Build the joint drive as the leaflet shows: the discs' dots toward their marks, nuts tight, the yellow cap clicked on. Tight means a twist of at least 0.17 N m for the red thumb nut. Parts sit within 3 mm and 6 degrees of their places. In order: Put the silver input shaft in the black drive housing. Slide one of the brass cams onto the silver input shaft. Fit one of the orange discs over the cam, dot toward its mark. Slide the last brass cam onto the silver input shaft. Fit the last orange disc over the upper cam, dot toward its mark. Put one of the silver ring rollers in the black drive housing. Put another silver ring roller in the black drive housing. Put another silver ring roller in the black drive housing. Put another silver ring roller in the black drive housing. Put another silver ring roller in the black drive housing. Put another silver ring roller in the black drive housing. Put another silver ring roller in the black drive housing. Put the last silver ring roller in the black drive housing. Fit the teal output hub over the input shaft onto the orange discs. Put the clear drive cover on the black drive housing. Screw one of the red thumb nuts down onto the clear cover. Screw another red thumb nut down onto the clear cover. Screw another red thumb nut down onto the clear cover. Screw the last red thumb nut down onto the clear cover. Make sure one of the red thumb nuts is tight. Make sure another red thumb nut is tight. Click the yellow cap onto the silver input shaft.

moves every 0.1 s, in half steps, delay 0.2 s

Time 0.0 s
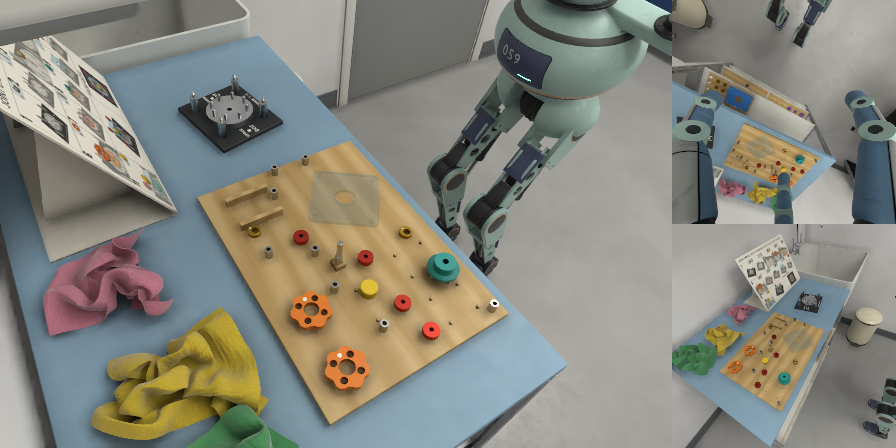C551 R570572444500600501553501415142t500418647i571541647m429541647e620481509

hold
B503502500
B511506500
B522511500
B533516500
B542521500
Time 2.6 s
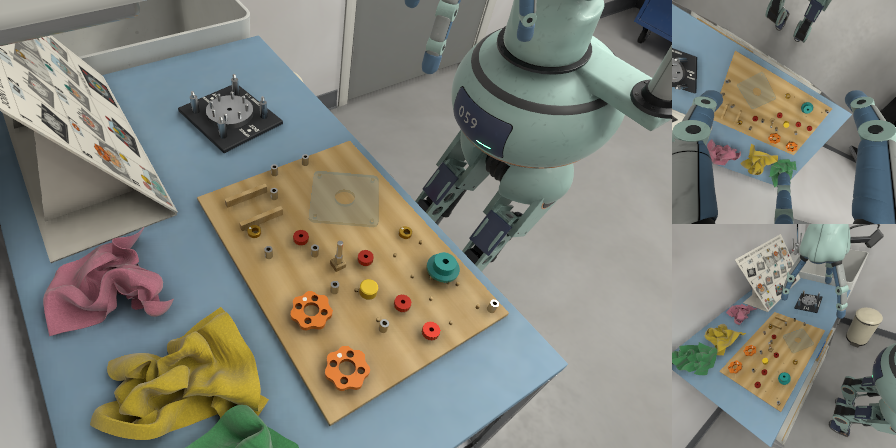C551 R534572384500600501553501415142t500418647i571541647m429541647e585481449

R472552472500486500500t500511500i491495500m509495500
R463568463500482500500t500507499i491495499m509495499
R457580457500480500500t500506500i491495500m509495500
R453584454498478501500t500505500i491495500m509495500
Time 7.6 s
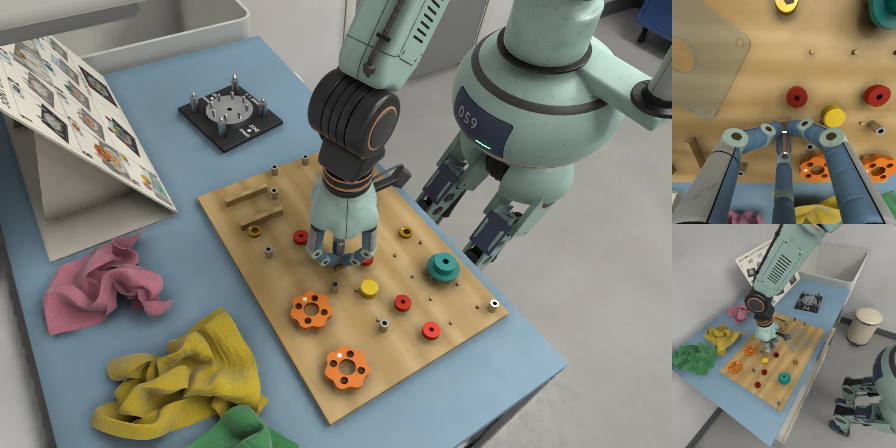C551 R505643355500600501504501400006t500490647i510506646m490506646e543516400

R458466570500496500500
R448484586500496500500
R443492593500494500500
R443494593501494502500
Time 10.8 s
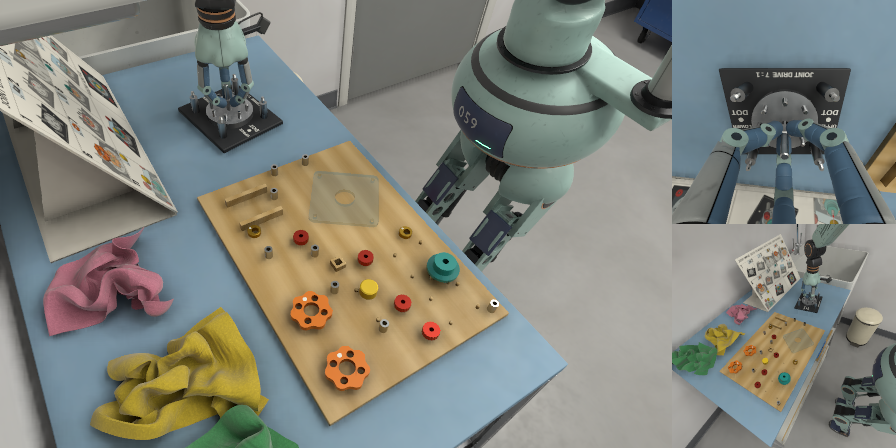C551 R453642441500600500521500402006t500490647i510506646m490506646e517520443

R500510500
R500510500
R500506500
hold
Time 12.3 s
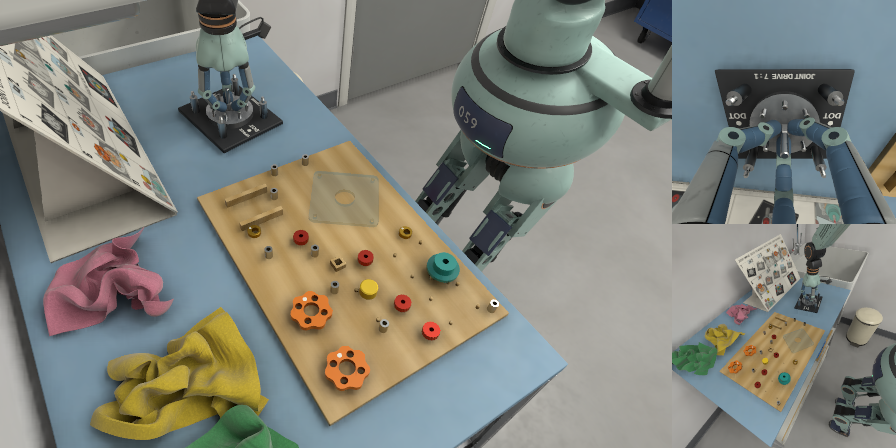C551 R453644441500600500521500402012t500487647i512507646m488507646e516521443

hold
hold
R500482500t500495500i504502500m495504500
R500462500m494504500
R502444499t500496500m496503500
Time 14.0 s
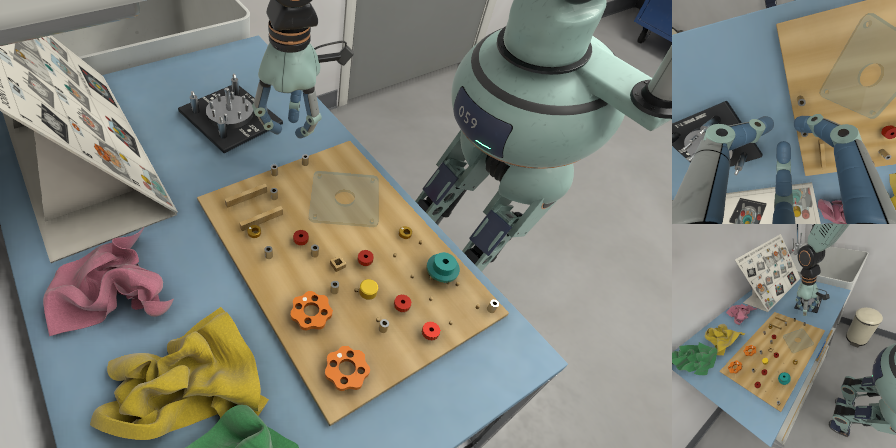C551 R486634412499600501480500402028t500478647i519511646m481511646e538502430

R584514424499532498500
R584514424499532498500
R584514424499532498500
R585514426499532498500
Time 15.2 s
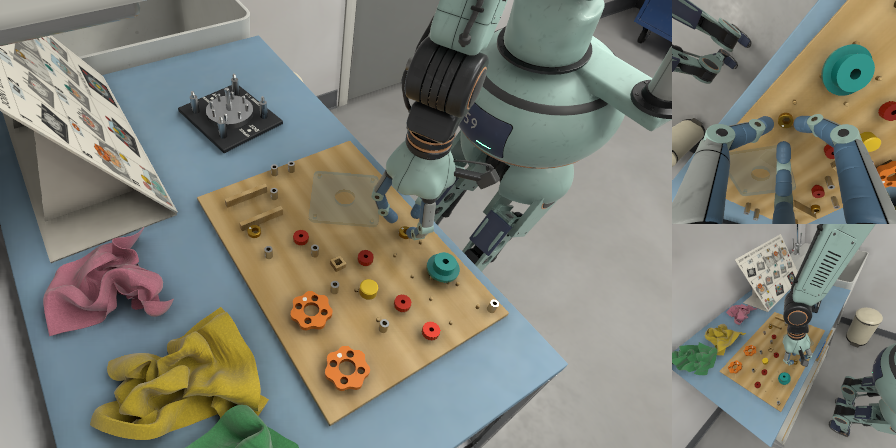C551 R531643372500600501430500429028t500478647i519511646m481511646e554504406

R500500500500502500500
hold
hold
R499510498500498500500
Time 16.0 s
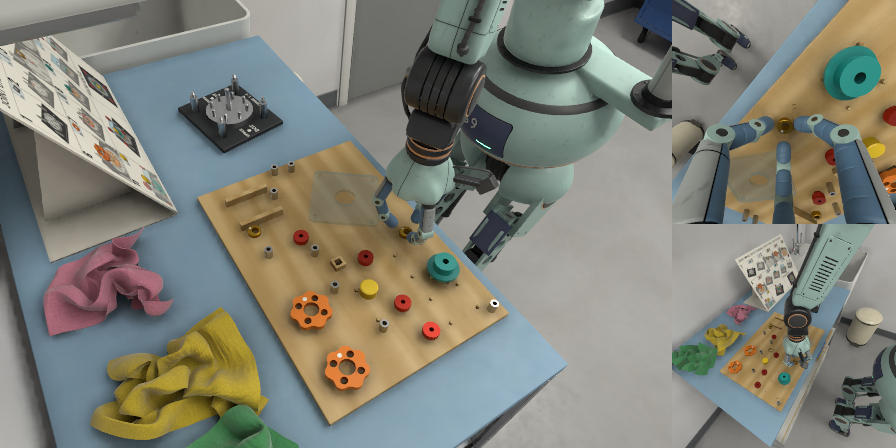C551 R532646372500600501430500428028t500478647i519511646m481511646e553505404

hold
hold
Rt500505500i496498500m504498500
hold
hold
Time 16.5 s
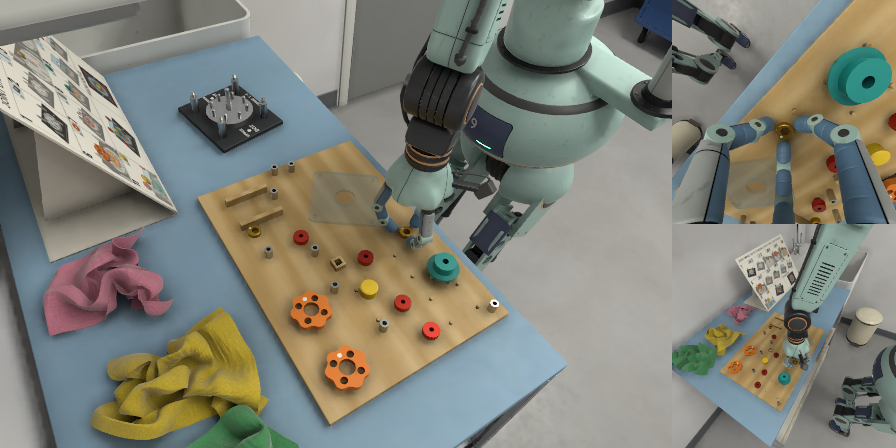C551 R532648371500600500431500428028t500478646i519511646m481511646e552507403

Rt500505500i496498500m504498500
Ri496498500m504498500
Rt500501500i499499500m501500500
Rt500503498i495497497m505497497
Rt500506496i491495495m509495495
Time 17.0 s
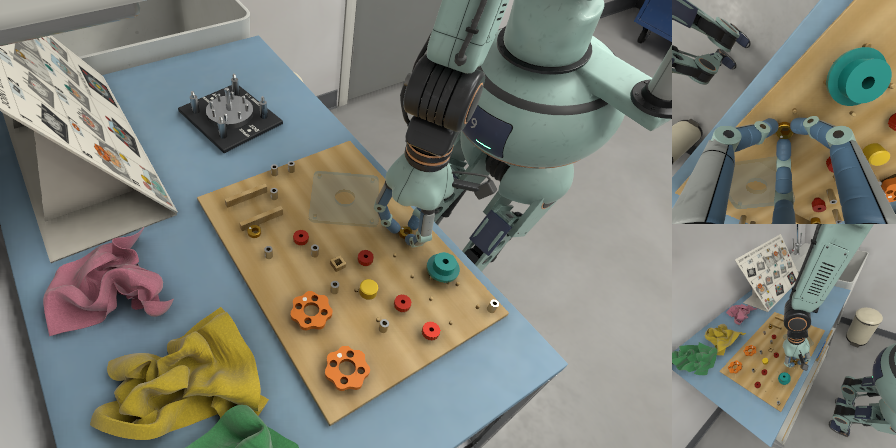C551 R532648371500600500431500428018t500484647i515509647m485508647e552506403

hold
Ri492496496m507496496
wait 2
R497484504
R489468510
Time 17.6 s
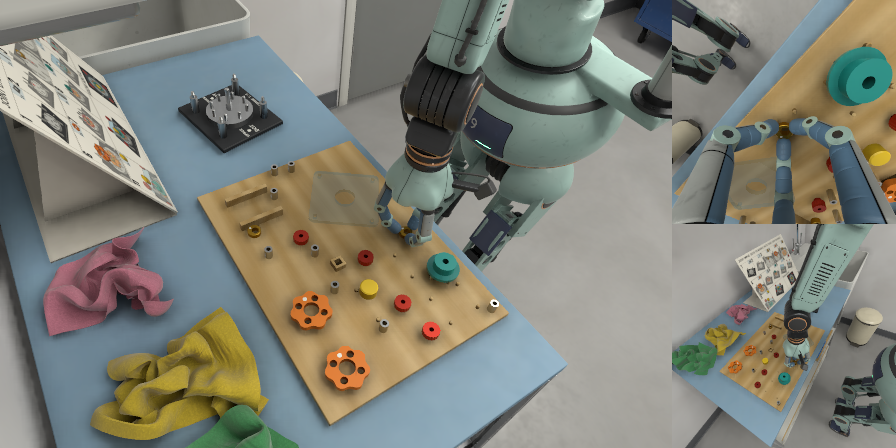C551 R532648371500600500431500428016t500484646i514508646m486508646e552507403

R466466529
R440472554
R424478567
R418484572
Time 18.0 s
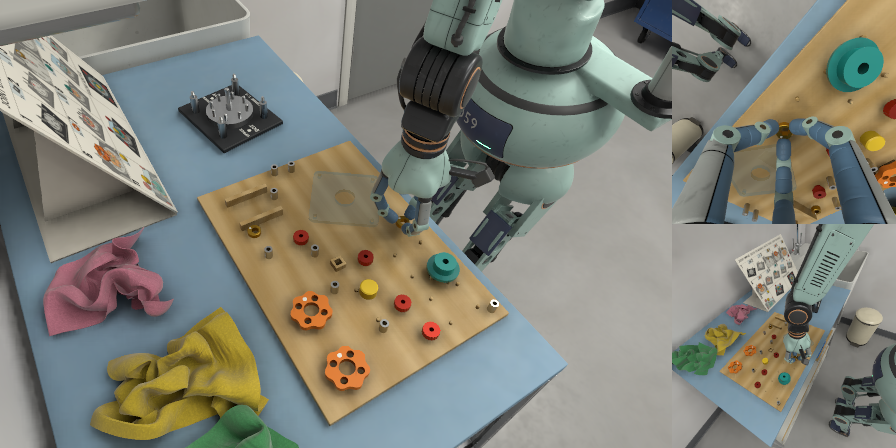C551 R529643374500600500431500428016t500485646i514508646m486508646e552503408

R416486573501502502500
R416486573
R416486573
R416488573
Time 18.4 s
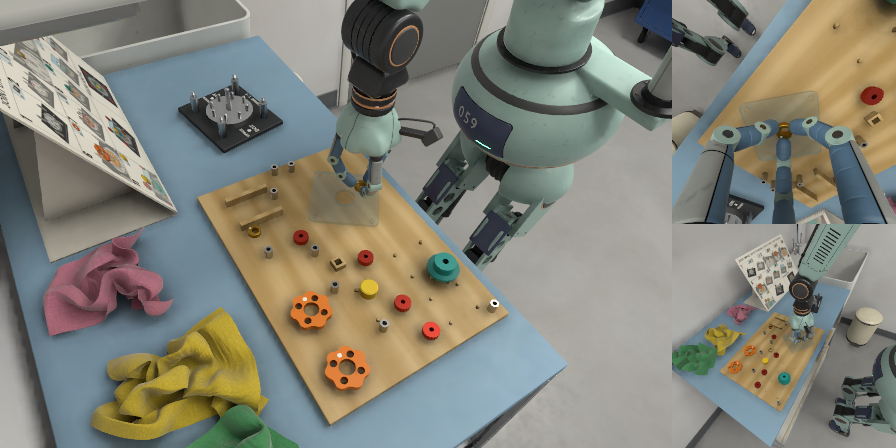C551 R512639389500600500431500428016t500485646i514508646m486508646e546501418

R416488573
R416486573501502502500
R417486575
R417488575502502499500
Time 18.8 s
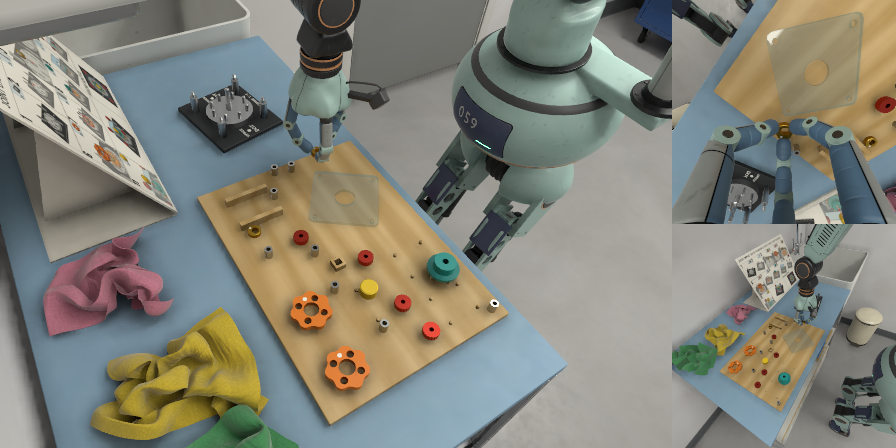C551 R494636405500600500430500428016t500485646i514508646m486508646e539502426

R416488573
R416486573501502502500
R418486572
R422488570
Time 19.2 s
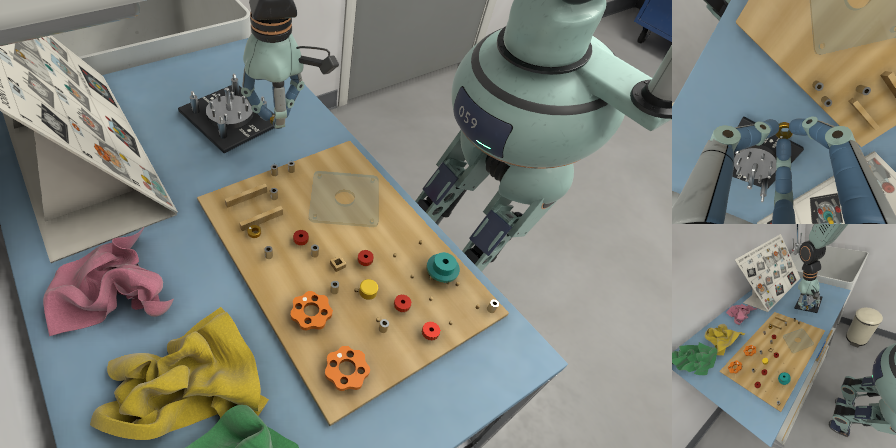C551 R475633421501600500429501429016t500485646i514508646m486508646e532506434

R430492564
R442496553
R463504533
R481512515
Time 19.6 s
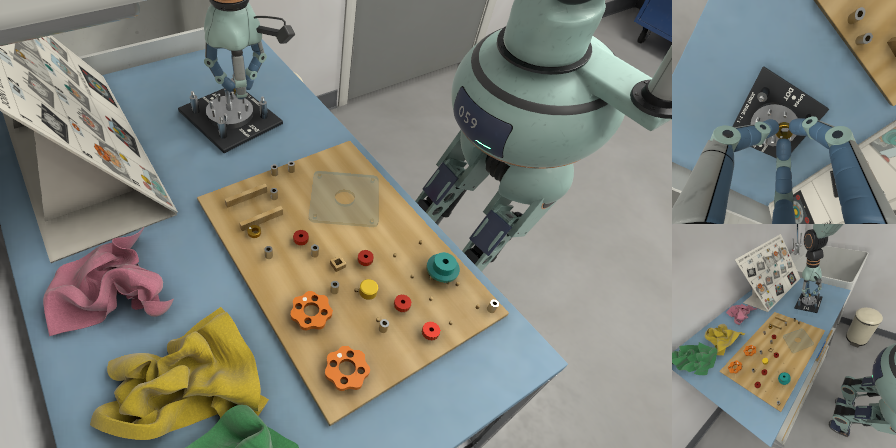C551 R459631436500600500429500430016t500485646i514508646m486508646e525511442

R493510504
hold
R500500500
hold
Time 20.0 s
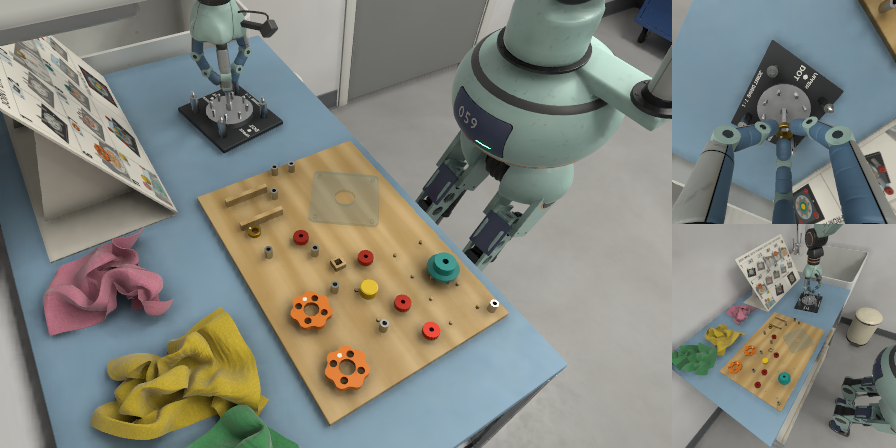C551 R453632441500600500429500430016t500485646i514508646m486508646e521515444

hold
R501502502
R501504502
R501508502
R500510500
hold
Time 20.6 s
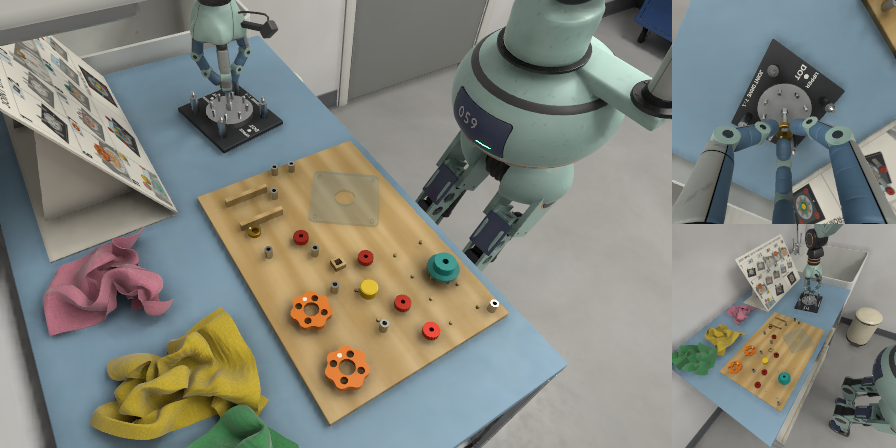C551 R453633441500600500429500430016t500485646i514508646m486508646e521515444

R500502500
hold
hold
R500520500
R499536498
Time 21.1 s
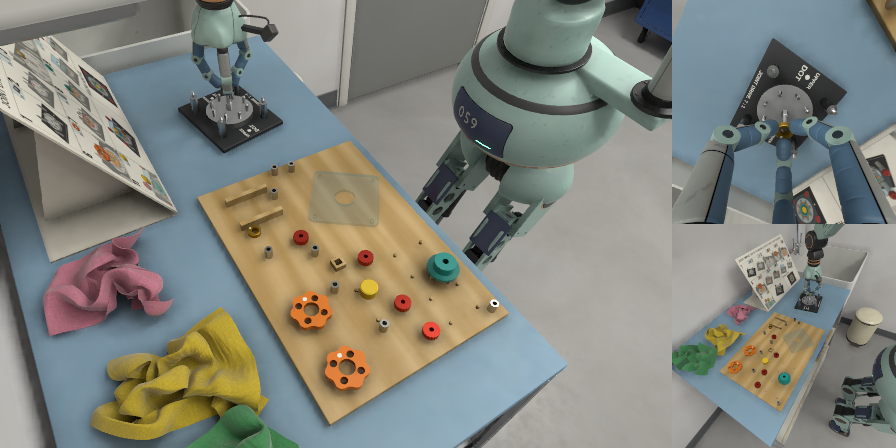C551 R453634441500600500429500430016t500485646i514508646m486508646e520515444

R499532498
R500518500
R500512500
R500510500
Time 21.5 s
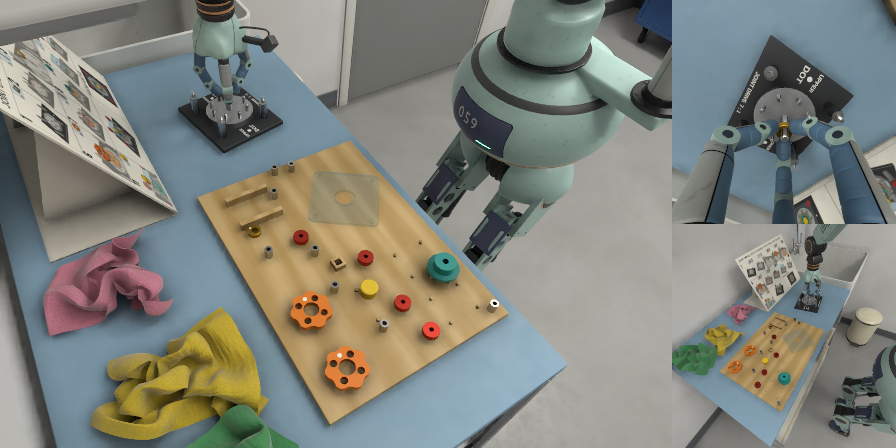C551 R453639441500600500429500430016t500485646i514508646m486508646e518518444

R500506500t500505498i493495496m507495497
hold
hold
R500508500
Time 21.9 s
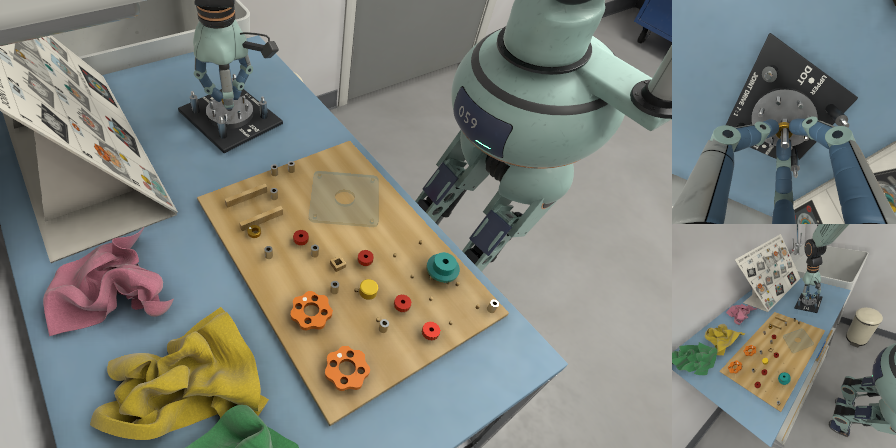C551 R453641441500600500429500430016t500485646i514508646m486508646e517520443

R500516500
R500516500
R500508500
R500504500
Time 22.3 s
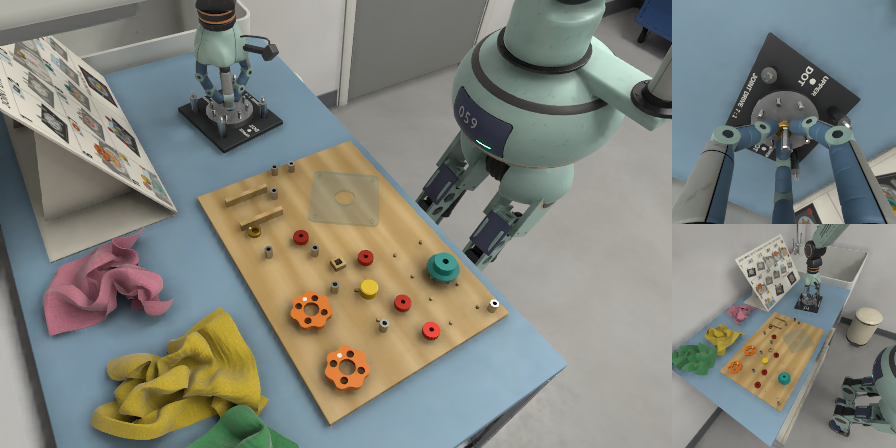C551 R453643441500600500429500430016t500484646i514507646m486507646e517521443

hold
hold
hold
Rt500503499i496498498m504498498
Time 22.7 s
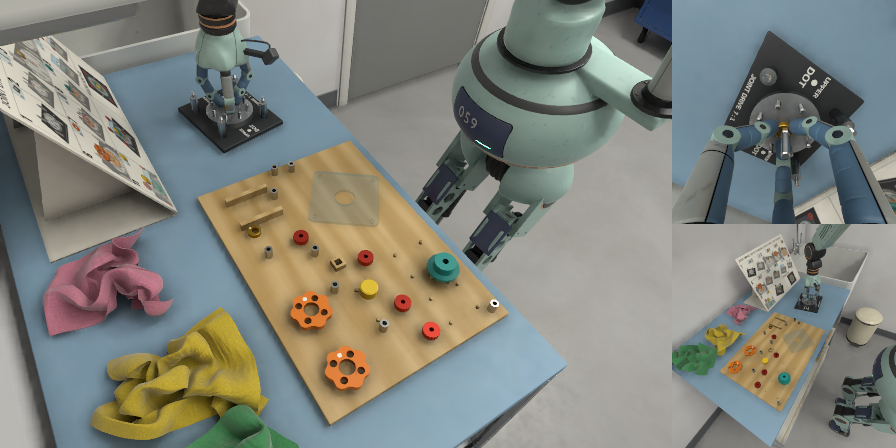C551 R453645441500600500429500430016t500484646i514507646m486507646e516521443

Rt500501500i499500500m501500500
Rt500498500i502501500m498501500
hold
hold
hold
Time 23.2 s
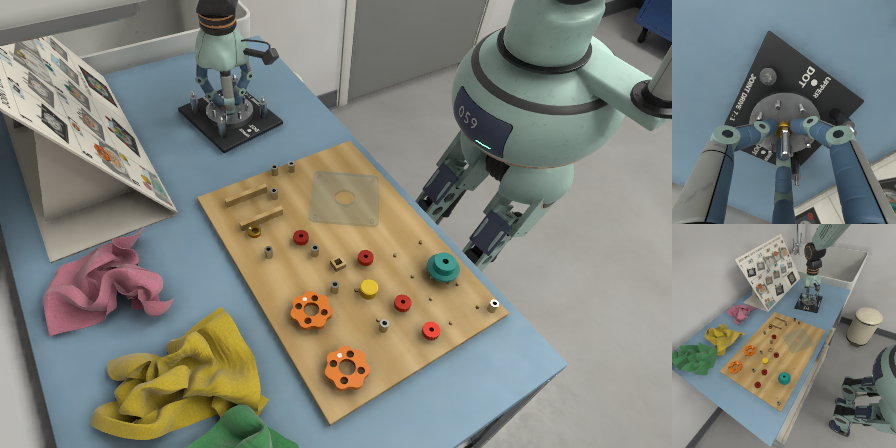C551 R453644441500600500429500430019t500483646i515508646m484508646e516521443

Rt500499500i501501500m499501500
Ri501501501
Rt500498501
Ri501501501m499501501
hold
R500490500t500486500i511507500m489507501
R500472500t500477499i516510500m482511500
R501454502t500475499m485510500
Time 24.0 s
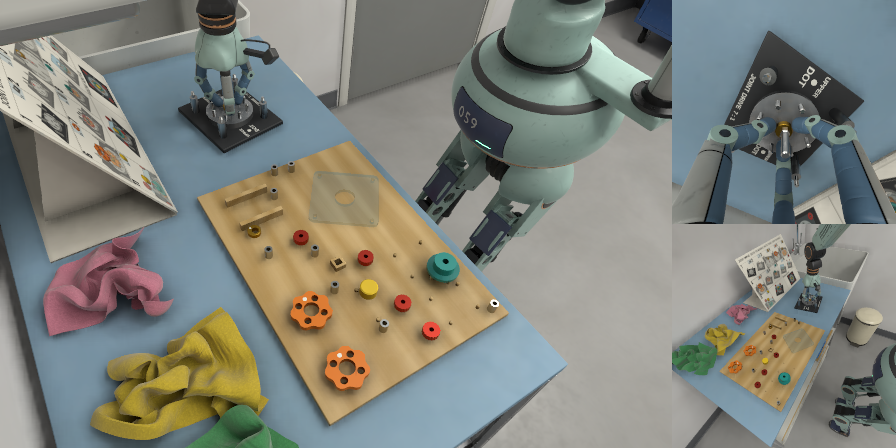C551 R453644441500600500429500430023t500480647i517510647m483509647e516521443

R503442501t500480499i509505500m491506500
R509442482500502500500t500496500m498502500
R522456452500504500500t500505501
R532476424502506499500t500508501
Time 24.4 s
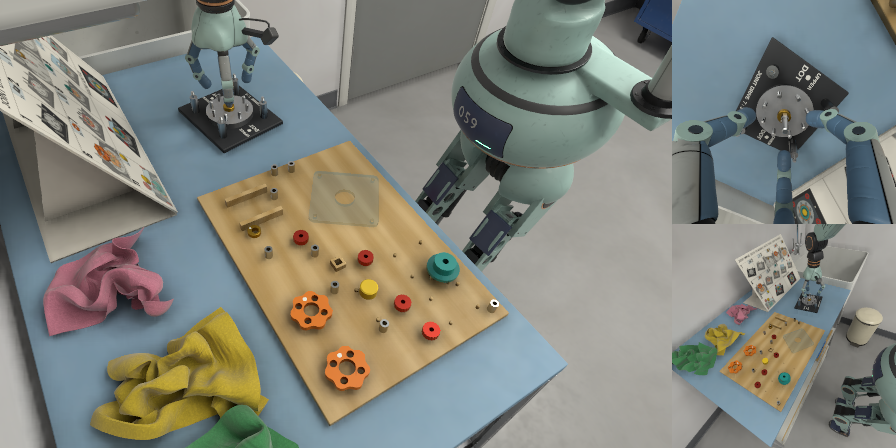C551 R453634441500600500429500430065t500454646i532519647m467519647e520516444

R541494406501508497500
R544506398499508498500
R544510395498508501500
R544510395498510501500
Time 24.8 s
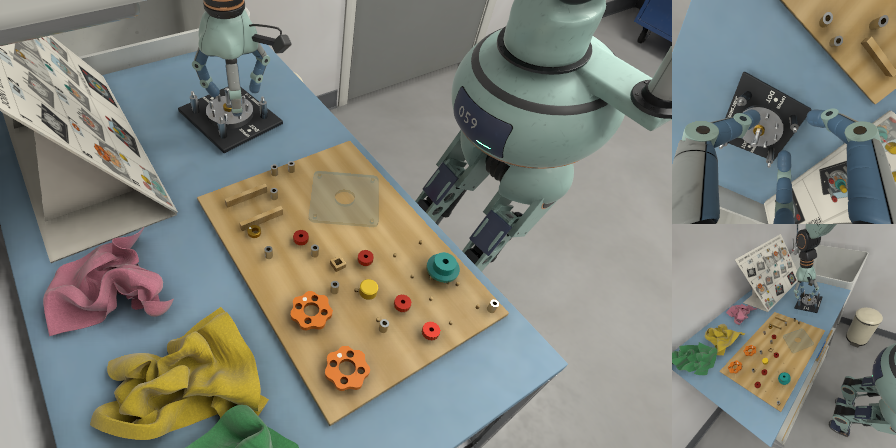C551 R461630424500600501425501434061t500461647i533519647m467520647e526511437

R547508396499510498500
R547508396499508498500
R545510397499508498500
R545510397498508501500
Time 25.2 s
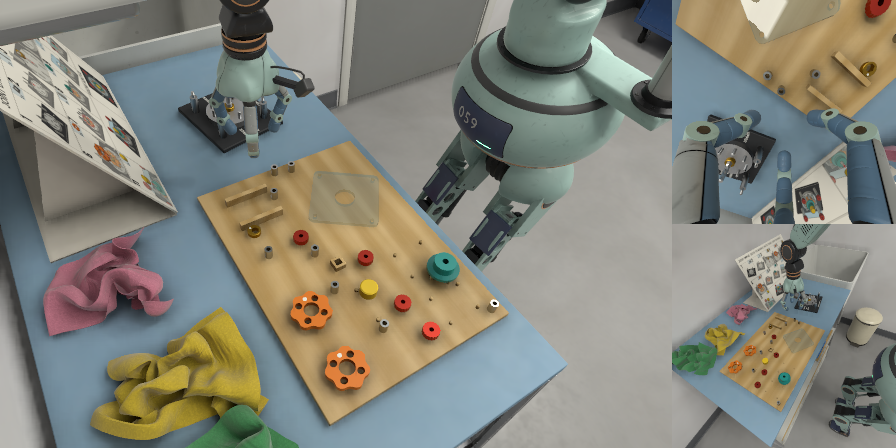C551 R471632401500600501421500439060t500462647i533519647m467520647e530510427

R545510397498508501500
R545510397499508498500
R545510397499508498500
R544508395497508499500
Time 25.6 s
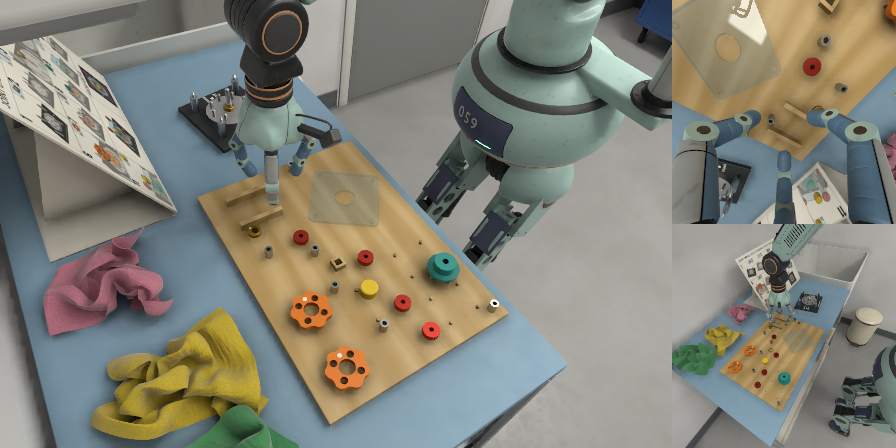C551 R481634379499600501417500444060t500462647i533519647m467520647e534512416

R545508397497508499500
R545508397500508500500
R545510397500508500500
R545510397497508499500
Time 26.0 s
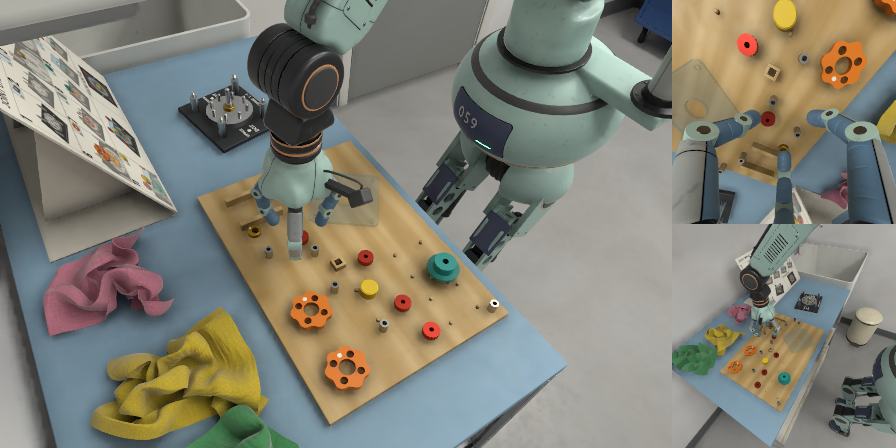C551 R491636357500600501414500449060t500462647i533519647m467520647e538516405

R544508398497508499500
R545508397498508501500
R547510396500508500500
R543510405500508500500
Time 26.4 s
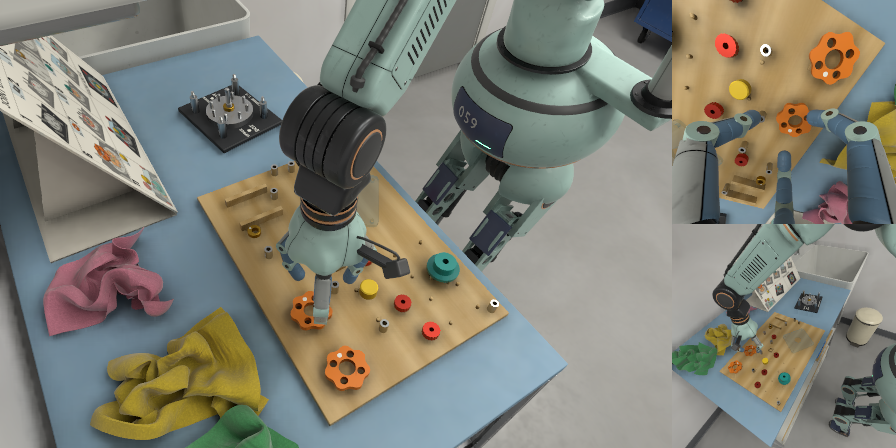C551 R500638334500600501411500455060t500462647i533519647m467520647e542524393

R537512420497506499500
R526514441497504499500
R515516468
R506512486
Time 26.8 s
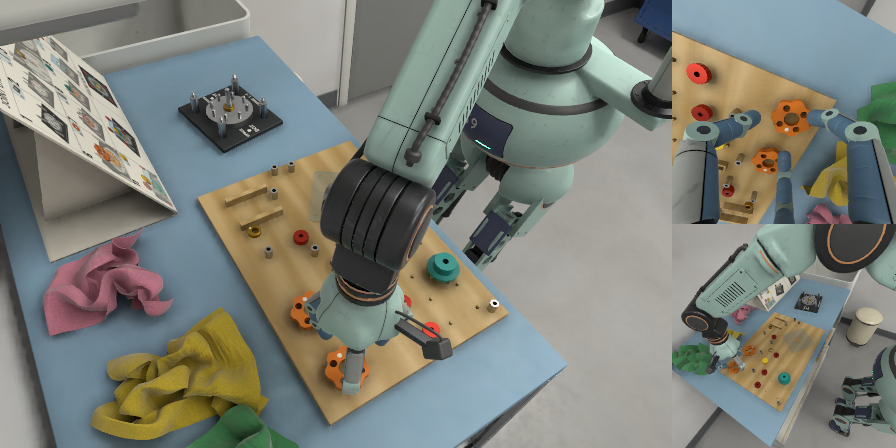C551 R509640315500600501409500459060t500462647i533519647m467520647e547535382

R500506496
hold
hold
hold
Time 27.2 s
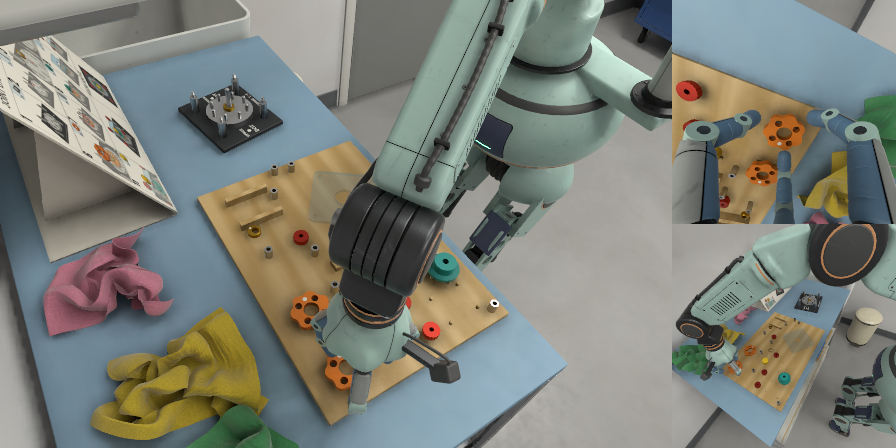C551 R510642312500600501408500460060t500462647i533519647m467520647e548539379

Rt500504500i495497500m486508500
hold
hold
hold
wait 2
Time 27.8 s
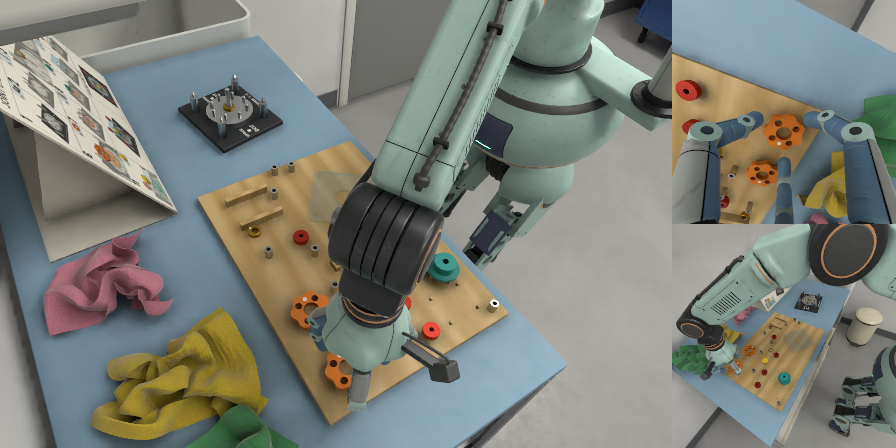C551 R510642312500600500408500460064t500465646i529516647m455526647e547539379

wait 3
R498512501
R496522502
R496524502
R498518501
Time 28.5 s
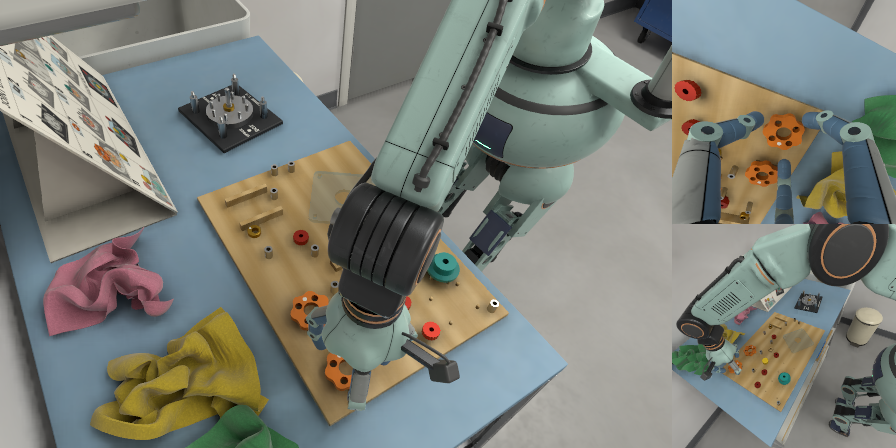C551 R510643312500600500408500460064t500466646i528516647m454527647e547540379

hold
R500502500
hold
hold
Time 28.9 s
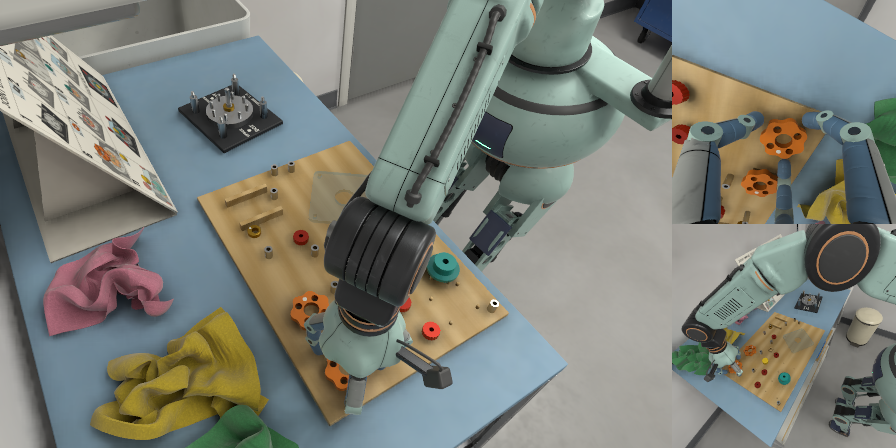C551 R510647312500600500408500460064t500466646i528516647m454527647e547542379

Rt500505501i497498501m506496500
hold
Rt500505500i497498500
Rt500504499i495498499
Ri496498499
hold
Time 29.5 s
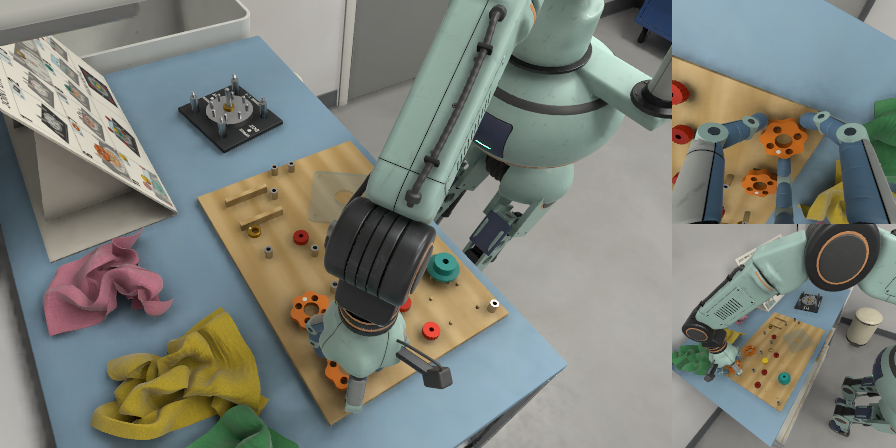C551 R510647312500600500408500460056t500470647i526515647m459524647e547542379

hold
Rt500502500i497498500
Rt500503501
Rt500504500i496497499
Rt500505500m501499499
Rt500504499i496496498
R499498503t500504498
